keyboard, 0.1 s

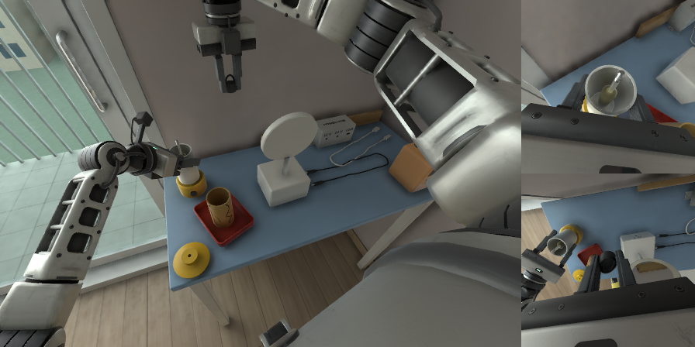R -69 222 479, 0 100 0, 91 0 41, 24. L -201 397 423, 38 62 69, 87 0 -49, 57. Base. Head -30 47. Camera 516, 0 74 68, 100 0 0

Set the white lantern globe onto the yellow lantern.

R> x24 L> x4
